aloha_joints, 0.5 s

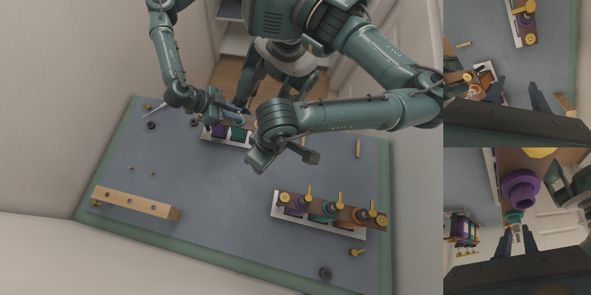R joints 92 -4 -100 62 -32 74 92, 371 173 177, -61 47 -63, -61 -79 0, 22. L joints 119 66 -106 99 103 -98 -49, 440 359 245, 0 0 -100, 99 13 0, 50. Torso joints 427. Base. Camera 608 463 783, -19 -36 -91, -77 64 -9
[2.074, 1.145, -1.858, 1.734, 1.797, -1.711, -0.862, 0.45, 1.606, -0.070, -1.752, 1.086, -0.552, 1.300, 1.597, 0.20, 0.427, 0.000, 0.000, 0.000]

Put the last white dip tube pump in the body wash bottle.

[2.075, 1.147, -1.858, 1.736, 1.797, -1.712, -0.861, 0.45, 1.680, -0.042, -1.743, 1.070, -0.558, 1.381, 1.600, 0.20, 0.427, 0.000, 0.000, 0.000]
